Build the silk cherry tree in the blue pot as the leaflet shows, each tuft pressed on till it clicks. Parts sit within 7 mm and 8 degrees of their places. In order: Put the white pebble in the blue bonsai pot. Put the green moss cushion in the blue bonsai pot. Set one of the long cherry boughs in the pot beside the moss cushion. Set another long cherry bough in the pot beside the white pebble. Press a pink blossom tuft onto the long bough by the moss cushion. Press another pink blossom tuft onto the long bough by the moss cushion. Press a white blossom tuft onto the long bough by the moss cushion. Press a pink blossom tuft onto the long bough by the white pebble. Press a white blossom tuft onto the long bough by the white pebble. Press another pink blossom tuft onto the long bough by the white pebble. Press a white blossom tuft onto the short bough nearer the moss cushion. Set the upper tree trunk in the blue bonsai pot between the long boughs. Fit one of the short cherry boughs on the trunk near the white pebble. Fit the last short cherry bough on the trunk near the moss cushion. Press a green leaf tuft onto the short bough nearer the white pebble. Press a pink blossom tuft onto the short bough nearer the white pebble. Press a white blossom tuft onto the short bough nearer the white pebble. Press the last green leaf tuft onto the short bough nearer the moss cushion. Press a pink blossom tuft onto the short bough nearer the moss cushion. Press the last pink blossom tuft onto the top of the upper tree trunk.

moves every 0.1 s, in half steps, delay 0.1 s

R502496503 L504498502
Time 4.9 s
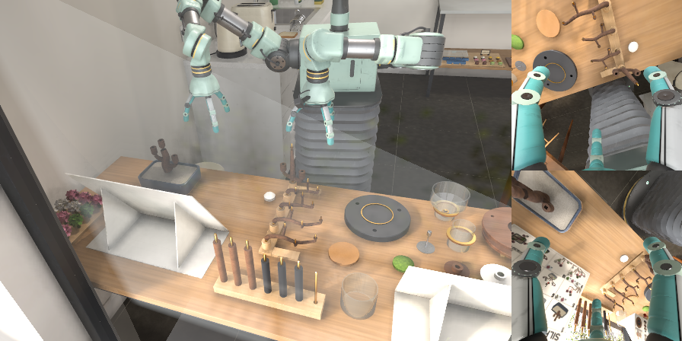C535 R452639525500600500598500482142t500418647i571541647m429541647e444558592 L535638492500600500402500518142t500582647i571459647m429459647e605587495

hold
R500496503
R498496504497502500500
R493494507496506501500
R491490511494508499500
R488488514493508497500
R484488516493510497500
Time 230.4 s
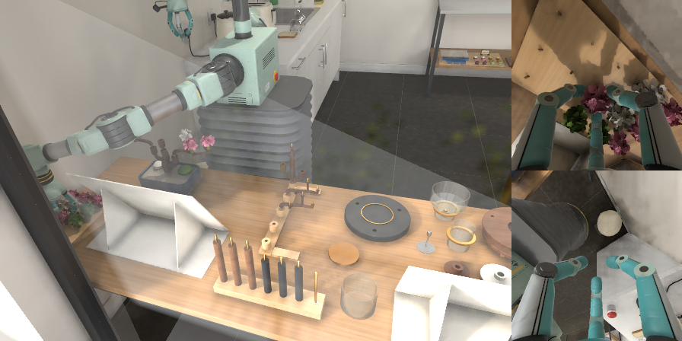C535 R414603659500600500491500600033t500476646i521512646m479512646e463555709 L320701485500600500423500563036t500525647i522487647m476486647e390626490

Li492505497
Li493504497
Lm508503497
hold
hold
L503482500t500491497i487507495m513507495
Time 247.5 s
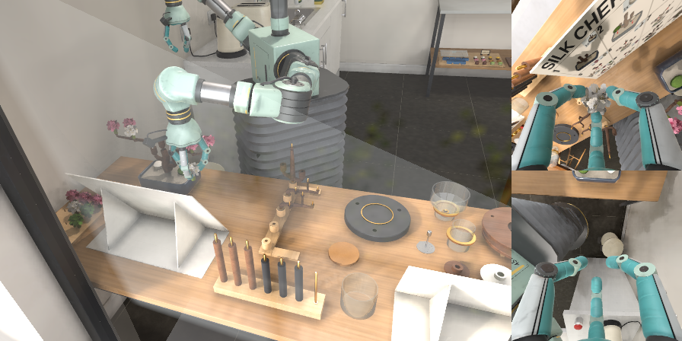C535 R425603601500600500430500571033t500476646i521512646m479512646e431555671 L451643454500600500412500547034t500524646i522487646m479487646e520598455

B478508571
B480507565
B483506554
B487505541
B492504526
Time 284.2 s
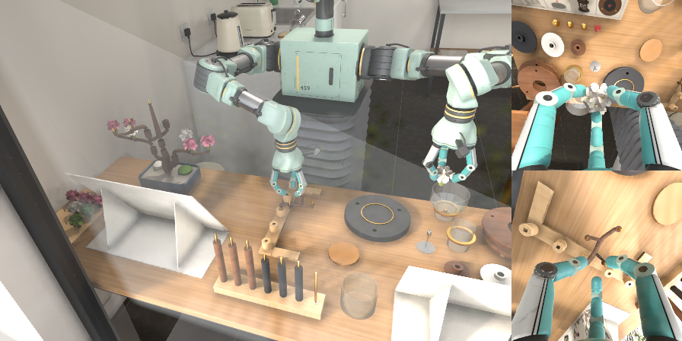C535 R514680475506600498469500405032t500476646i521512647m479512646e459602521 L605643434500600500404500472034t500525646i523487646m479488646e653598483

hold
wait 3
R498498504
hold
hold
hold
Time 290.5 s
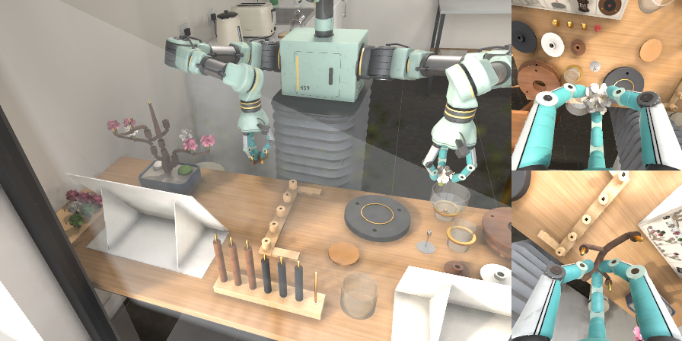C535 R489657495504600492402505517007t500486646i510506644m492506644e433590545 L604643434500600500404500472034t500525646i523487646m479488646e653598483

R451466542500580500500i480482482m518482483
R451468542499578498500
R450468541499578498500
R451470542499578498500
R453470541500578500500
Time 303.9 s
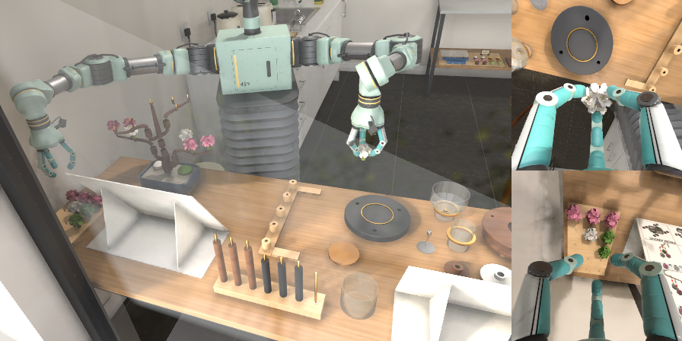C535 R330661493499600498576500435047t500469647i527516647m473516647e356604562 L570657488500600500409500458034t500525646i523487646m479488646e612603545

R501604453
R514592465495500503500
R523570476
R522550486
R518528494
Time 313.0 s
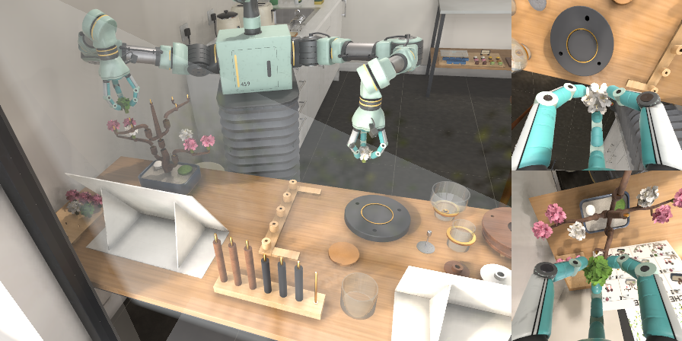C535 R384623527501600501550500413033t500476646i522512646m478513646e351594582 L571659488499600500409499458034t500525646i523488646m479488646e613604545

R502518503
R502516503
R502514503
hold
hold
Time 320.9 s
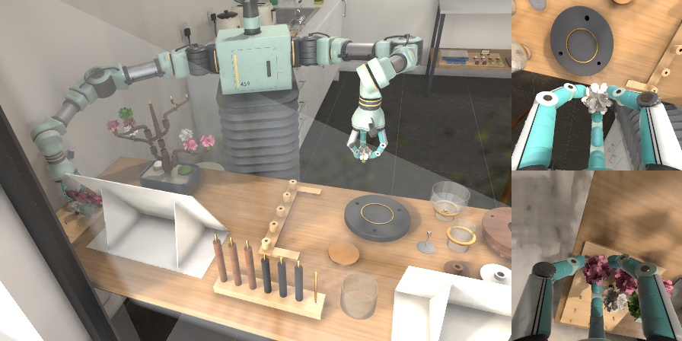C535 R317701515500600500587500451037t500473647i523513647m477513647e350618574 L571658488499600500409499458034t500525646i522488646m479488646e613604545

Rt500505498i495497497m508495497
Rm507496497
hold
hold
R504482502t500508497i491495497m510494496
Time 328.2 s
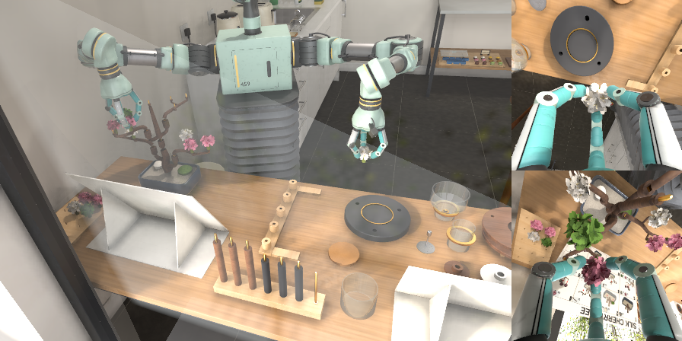C535 R390630512506600503594496466036t500473647i519512646m475513647e355592570 L571659488499600500409499458034t500525646i523488646m479488646e613605545

R501496504t500497500i504502500m498501500
R500492503t500494500i507504501m496503500
R498478501t500494500i507503501
R498462501t500497500
R496446501i503501500
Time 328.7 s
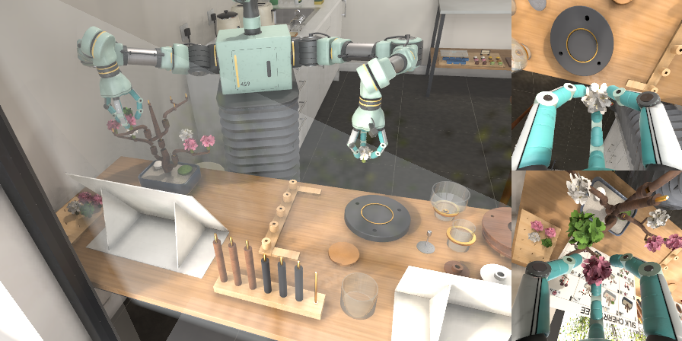C535 R390628512506600503594496466049t500466646i527516646m471516647e355592570 L571658488499600500409499458034t500525646i523488646m479488646e613605545

R490442500500502500500
R470448497
R446462490500502503500m501501499
R415486485500504503500
R396510481498504504500
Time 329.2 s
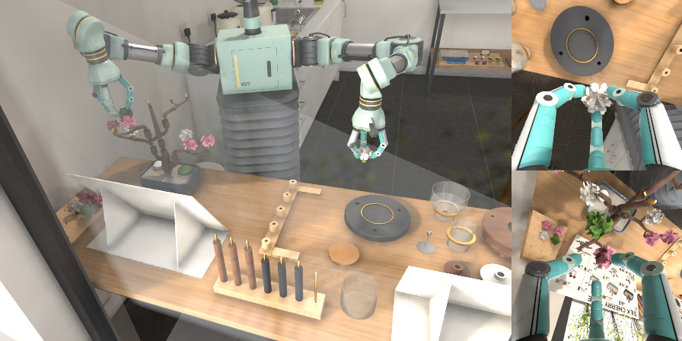C535 R381618510505600503593496465051t500466646i529516646m471517646e357585571 L571658488499600500409499458034t500525646i523488646m479488646e613605545

R384534479498506504500
R384548479498506504500
R390560480498506504500
R397568480498506504500
R403578481498506504500
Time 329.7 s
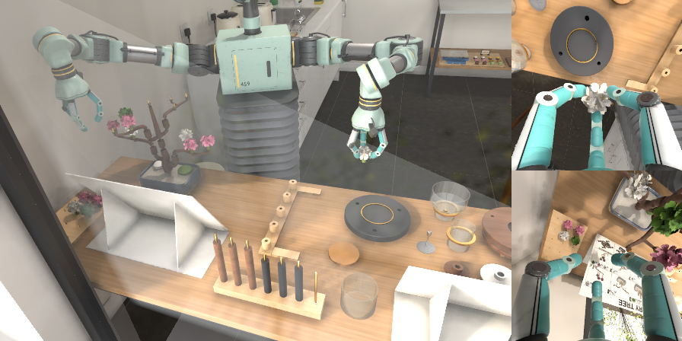C535 R358627505504600502592497461051t500466646i529516646m471517646e355589572 L571658488499600500409499458034t500525646i523488646m479488646e613605545

R408584485498506504500
R415590485496506505500
R422596487496506505500
R430604488496506505500
R439608490497506502500
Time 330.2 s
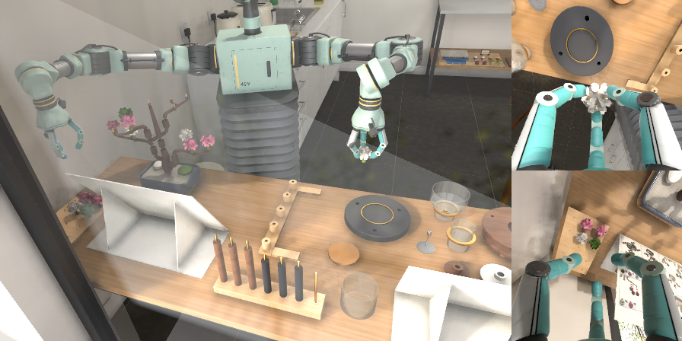C535 R337648501502600501590499457051t500466646i529516646m471517646e354598569 L571658488499600500409499458034t500525646i523488646m479488646e613605545

R449614490497506502500
R460614492497506502500e506546471
R472610495498506504500
R482600498498506504500
R490580500
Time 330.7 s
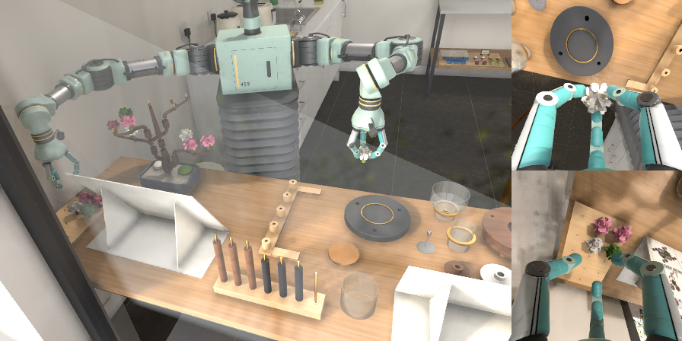C535 R327674498500600500588500453051t500466646i529516646m471517646e355609564 L571658488499600500409499458034t500525646i523488646m479488646e613605545

R496560501
R500538500
R501522502
hold
R504500502498500501500
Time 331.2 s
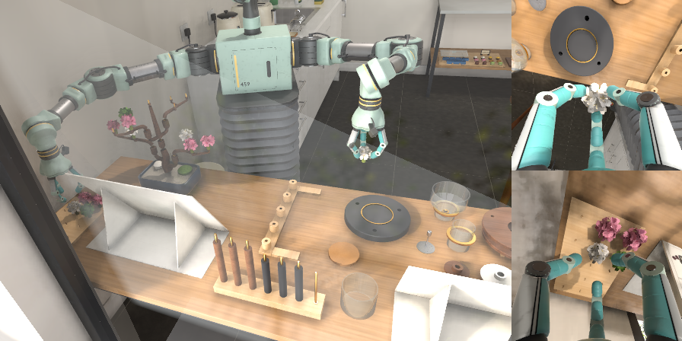C535 R325686498499600499588500452051t500466646i529516646m471517646e355615562 L571658488499600500409499458034t500525646i523488646m479488646e613605545

hold
hold
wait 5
R502494503
hold
hold
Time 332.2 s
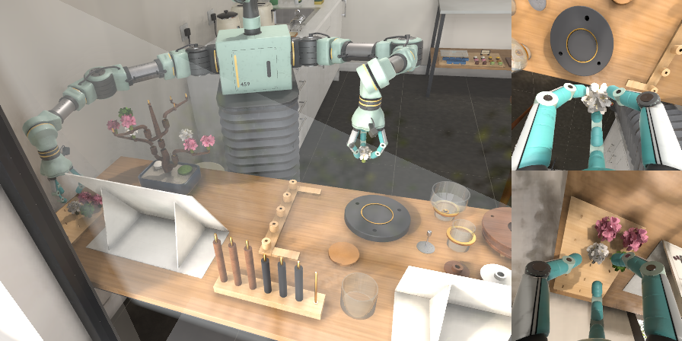C535 R325687498499600499588500452051t500466646i529516646m471517646e355615562 L571658488499600500409499458034t500525646i523488646m479488646e613605545

hold
R505514504t500502500i499499500m501499500
R505534504500502500500t500503499i496498499m503498499
R505554504t500502500i499499500m501499500
R504560502t500502500i497498500m503498500
R504554502t500499501i501501501m499501501
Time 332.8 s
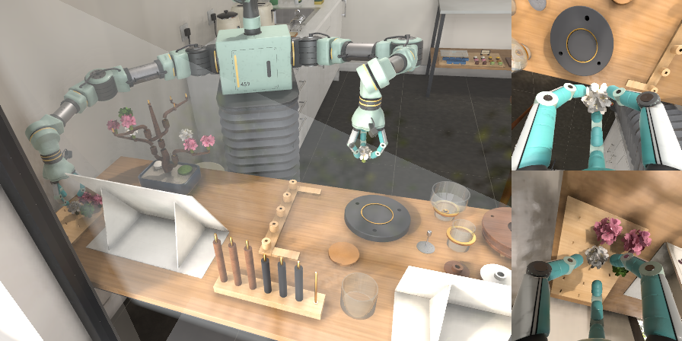C535 R326692498499600499587500451046t500469646i527515646m473516646e356618562 L571658488499600500409499458034t500525646i523488646m479488646e613605545

R502544503t500500501m499500501
R502524503
hold
hold
hold
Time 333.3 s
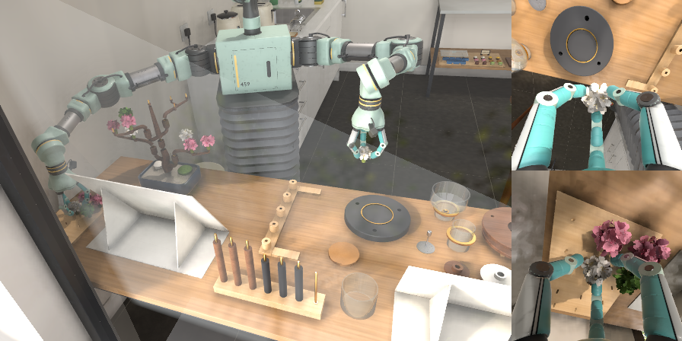C535 R326701498499600499587500451047t500469647i527516647m472516647e357622560 L571658488499600500409499458034t500525646i523488646m479488646e613605545

Rt500507500i495497500m505497500
hold
Rt500507500i495497500m505497500
Rt500501500i495497500m501500500
Rt500501499i495497500
Rt500506498i496498498m505497498
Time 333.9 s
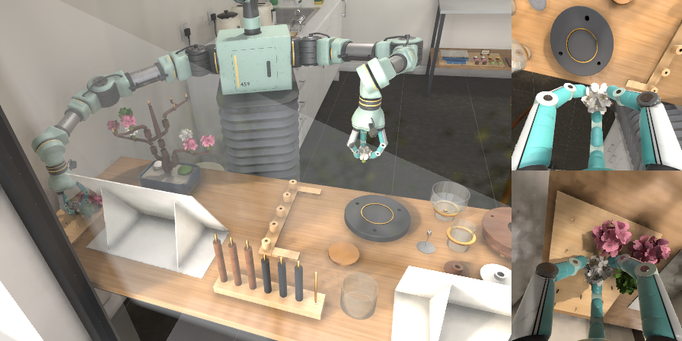C535 R326701498499600499587500451037t500475648i522513647m476514647e357622560 L571658488499600500409499458034t500525646i523488646m479488646e613605545

Rt500509497i494497497m509495497
Rt500507498i496498497m508495497
Ri496497498
hold
R504490502t500509497i491494497m511492496
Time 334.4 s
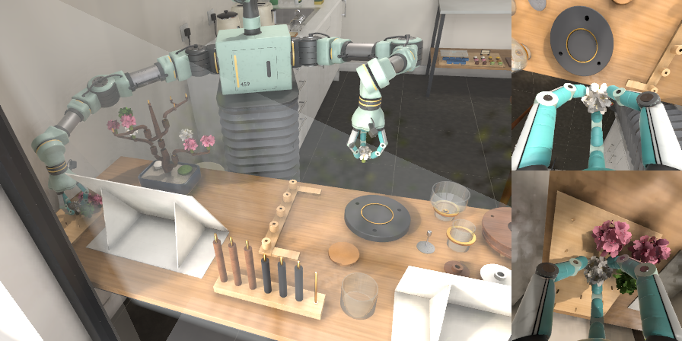C535 R326701498499600499587500451035t500476647i522513647m476514647e357622560 L571658488499600500409499458034t500525646i523488646m479488646e613605545

R504476502t500514494i485491493m516489492
R504460502t500516494i483490492m519488491
R507446503499498498500t500516493i483491491m519488490
R515432507499496498500t500516493i482490491m519487490
R526416509499492498500t500516493m520486490
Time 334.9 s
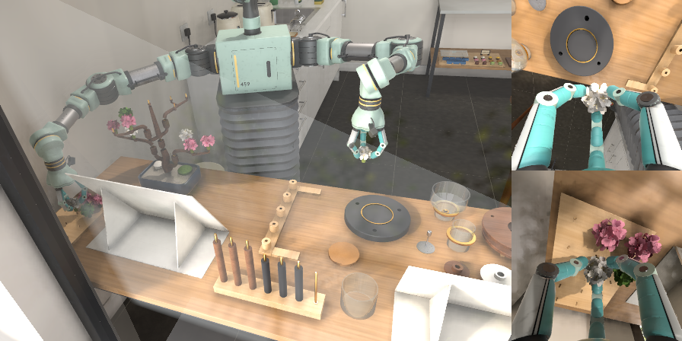C535 R326696498499600498587500451034t500477647i521512646m477514647e356619562 L571658488499600500409499458034t500525646i523488646m479488646e613605545

R538400512499490498500
R549388514500488497500t500518492i481489490m521486489
R559384517500488497500i480488489m523485488 Lt501487495i484512492m510507495
R564384518500486497500t500519492
R567386518500486497500
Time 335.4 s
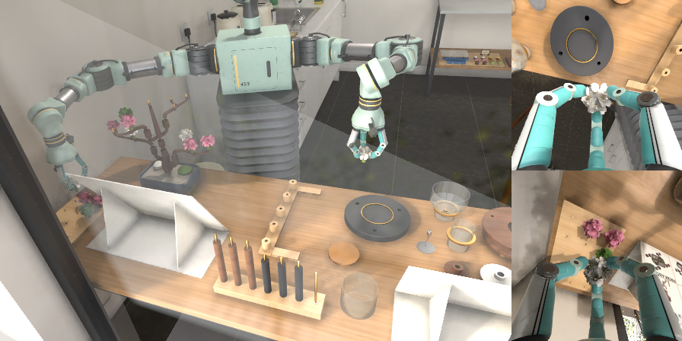C535 R335674500501600498591498458033t500477647i520512646m477514647e352610570 L571658488499600500409499458034t500525646i523488646m479488646e613605545

R569388517499486496500e499458513
R570390519501486494500
R571390520501486494500
R574390521502486496500
R576392520500486497500
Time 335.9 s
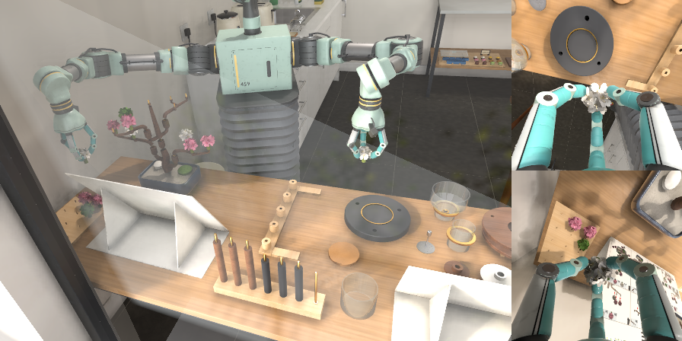C535 R350649504504600497595496468033t500477647i520512646m477514647e351602576 L571658488499600500409499458034t500525646i523488646m479488646e613605545

R576394520500486497500
R576396520500486497500m522484487
R573404519502488496500
R567418518502490496500
R555438515500492497500
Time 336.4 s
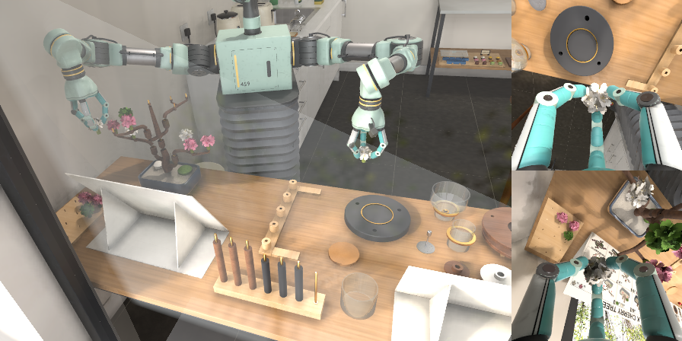C535 R366626509506600498597494478033t500477647i520512646m477514646e353592575 L571658488499600500409499458034t500525646i523488646m479488646e613605545

R543458511
R529476509
R516490506
R508498504502498499500i480489489m521484488
hold
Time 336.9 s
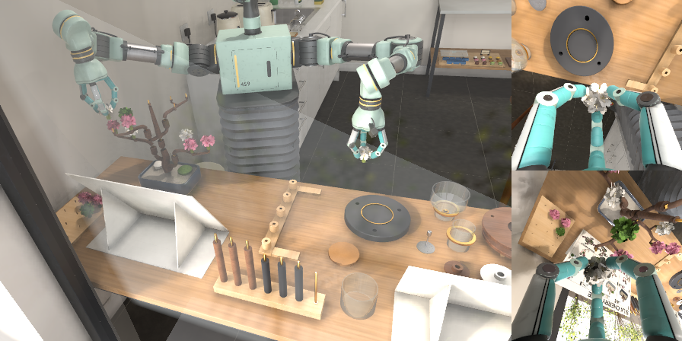C535 R375617511507600498598493482033t500477647i520512646m477514646e355587574 L571659488499600500409499458034t500525646i523488646m479488646e613605545

hold
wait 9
R500498503
hold
Rt499519491i481488490m522484488
hold
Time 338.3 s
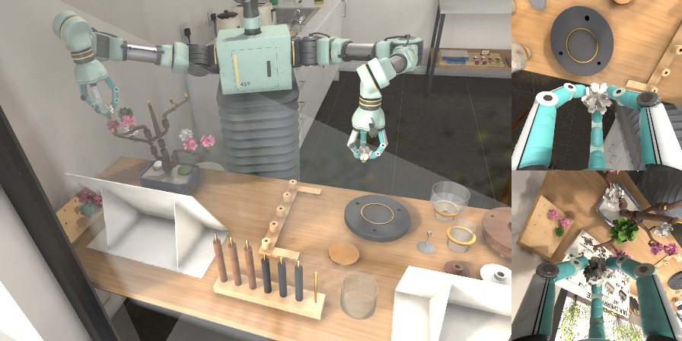C535 R375618511507600499598493483033t500477647i520512646m476513647e355587574 L571658488499600500409499458034t500525646i523488646m479488646e613605545

hold
R500512503500502500500
R498526501
R497534502501502502500
R500530503
R501526504
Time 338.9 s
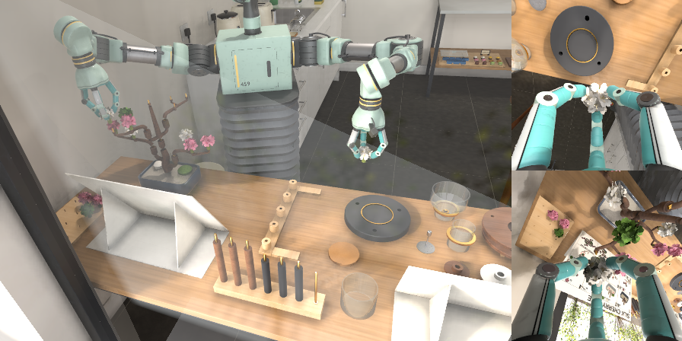C535 R375622511507600499598493482033t500477647i520512646m477513647e354590574 L571658488499600500409499458034t500525646i523488646m479488646e613605545

R502522503
R502518503
R502514503t499519491i482489491m522483488
R502508503
hold
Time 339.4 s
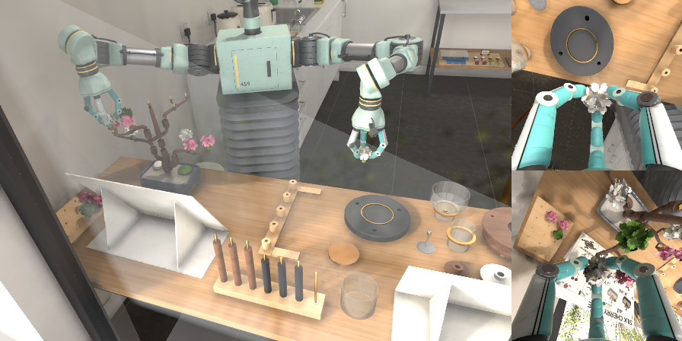C535 R375628511507600500598493481033t500477647i520512646m477513647e353593575 L571658488499600500409499458034t500525646i523488646m479488646e613605545

hold
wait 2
R501504502
R502510503
R502514503 Lt501487495m510506496
R502514503
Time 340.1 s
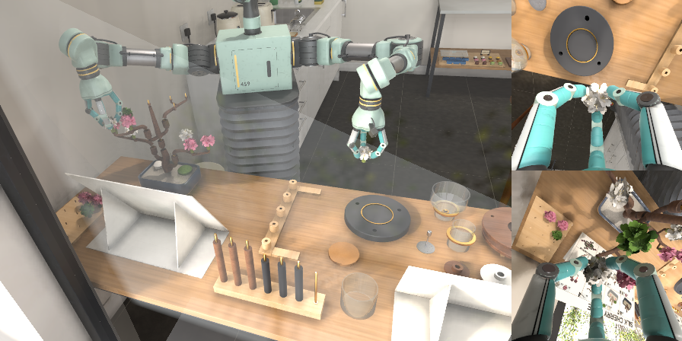C535 R375630511507600500598493481033t500477647i520512646m476513647e353594575 L571658488499600500409499458034t500525646i523488646m479488646e613605545

hold
R503506505502500499500
R503502505t499520491i484490492m523485487
hold
hold
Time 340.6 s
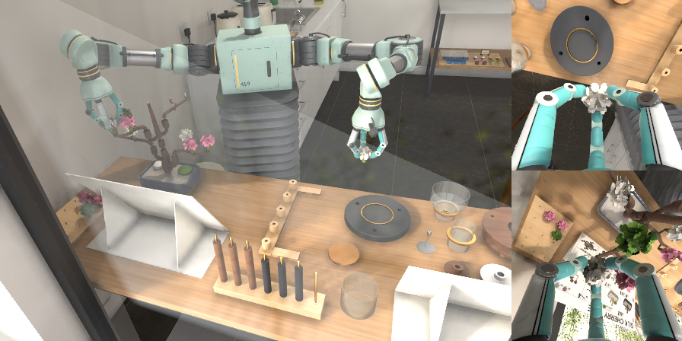C535 R375630511507600500598493481033t500476647i519512646m476513647e352595575 L571658488499600500409499458034t500525646i523488646m479488646e613605545

Rt499515494i488492495m518488492
R502502503t500505498i496497498m506496498
Rt500499500i501500500m499500500
R502500503t500498500i502501500m499501500
R502496503t500498500i503502500m498502500
R501490504t500497500i504502500m497502500
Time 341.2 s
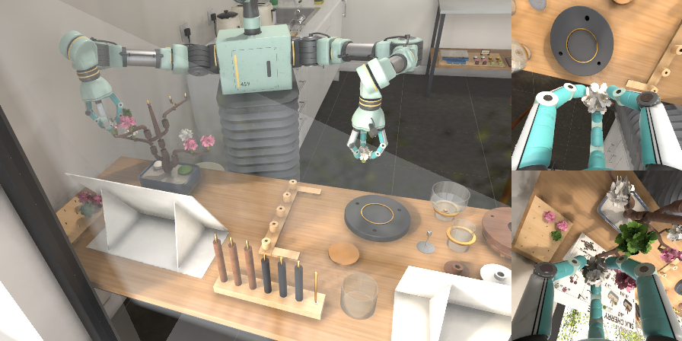C535 R375631511507600500598493481037t500473647i520512646m474513647e352595575 L571659488499600500409499458034t500525646i523488646m479488646e613605545

R500478503t500492499i507504500m495504499
R500462503t500494500i506503501m497503500
R497450502t500497500m500501500
R492446499500502500500
R473450490498504501500
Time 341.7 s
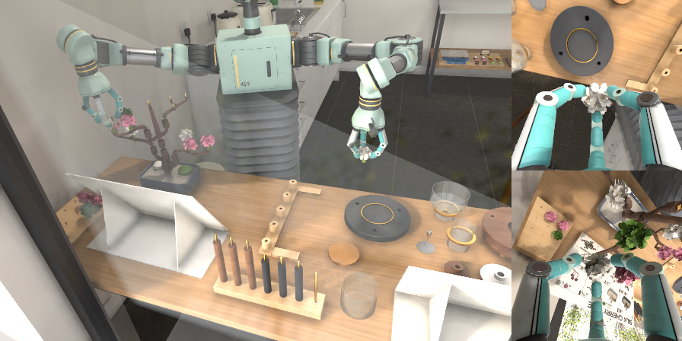C535 R375626511507600500598493481051t500466647i528516646m470517647e353592575 L571658488499600500409499458034t500525646i523488646m479488646e613605545

R450462479500506503500
R425486468500508503500
R409514459500510503500
R406546459500512503500
R413568461501512504500
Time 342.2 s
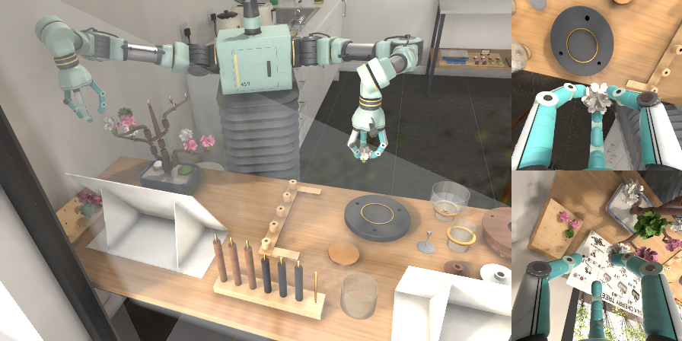C535 R363620505507600500597494476050t500467647i528516647m471517647e356587571 L571658488499600500409499458034t500525646i523488646m479488646e613605545

R425586468501514504500
R437598471499514506500
R449608477499514506500
R458612483498514504500
R468614486500514503500
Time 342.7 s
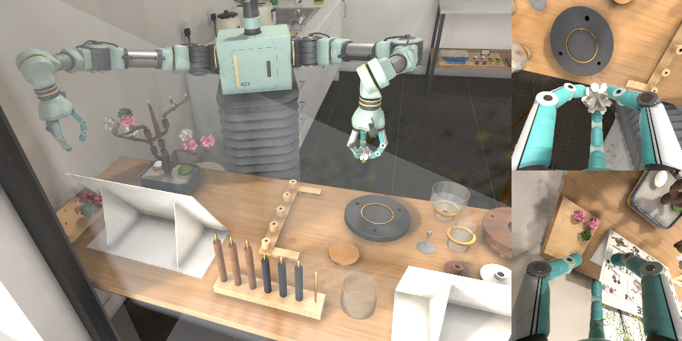C535 R346640497504600500594497466050t500467647i528516647m471517647e356595565 L571658488499600500409499458034t500525646i523488646m479488646e613605545

R475616489500514503500e500546486
R481618491501514504500e501550484
R487616495498514504500e499548488
R492610499498512504500e499552488
R494598499500510503500
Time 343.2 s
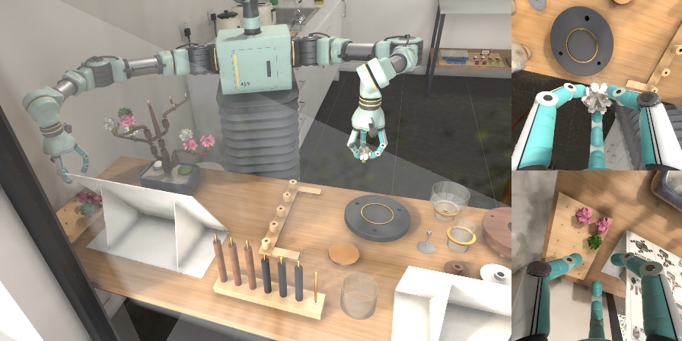C535 R340667494501600501590499456050t500467647i528516647m471517647e356607562 L571659488499600500409499458034t500525646i523488646m479488646e613605545

R498578501
R500558503498504501500
R501536502498504501500
R501522502 Lt501487495i484513491m511505495
hold
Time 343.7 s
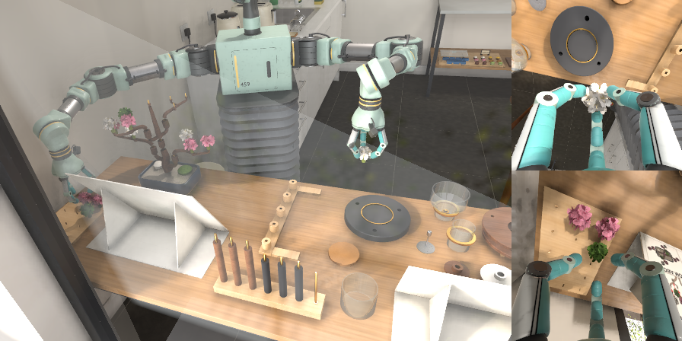C535 R338686493500600500587500451050t500467647i528516647m471517647e356615561 L571658488499600500409499458034t500525646i523488646m479488646e613605545

hold
hold
R502496503
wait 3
R504514502t500503499i497498499m503498499
R505534504t500506498i493496498m508496498
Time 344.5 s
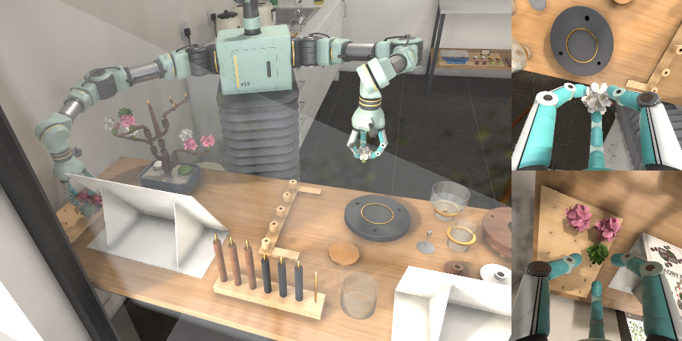C535 R338686493500600500587500451050t500467647i528516647m471517647e356616561 L571658488499600500409499458034t500525646i523488646m479488646e613605545

R505554504t500502499i498499499m503499499
R504560502t500499501i502501501m499501501
R504556502
R502544503
R502524503
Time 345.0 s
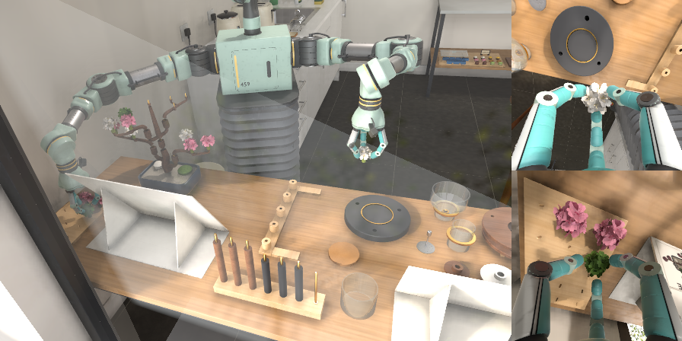C535 R339698493500600500587500451045t500469647i526515646m474515646e357621559 L571658488499600500409499458034t500525646i523488646m479488646e613605545

hold
Lt501487495i484512492m510506496
hold
hold
Rt500506500i496498500m505497500
hold
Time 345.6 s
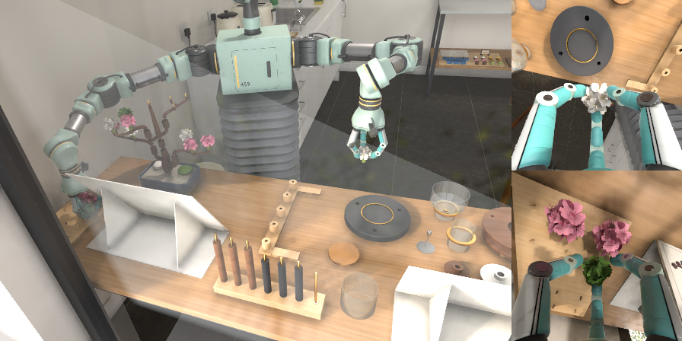C535 R339701493500600500587500451046t500469647i527515647m473516647e357622559 L571658488499600500409499458034t500525646i523488646m479488646e613605545

Rt500506500i495497500m505497500
Rt500501500i496497500m501499500
Ri495497500
Rt500504498i497498498m505497498
Rt500508498i495497498m508495497
